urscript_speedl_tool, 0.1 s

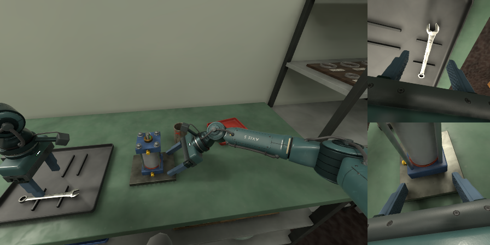R -50 473 379, -79 60 -11, -13 0 99, 85. L -390 402 260, -5 100 -2, 13 -1 -99, 73. Base. Camera 502, 0 61 80, 100 0 0

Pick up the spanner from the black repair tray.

speedl(in_tool([0.003, -0.001, 0.003, 0.00, 0.00, 0.00]), a=5) # right
rq_move(57) # right
speedl(in_tool([-0.089, -0.001, 0.177, -0.05, -0.86, -0.01]), a=5) # left
rq_move(169) # left
set_base([0.000, 0.000, 0.00])
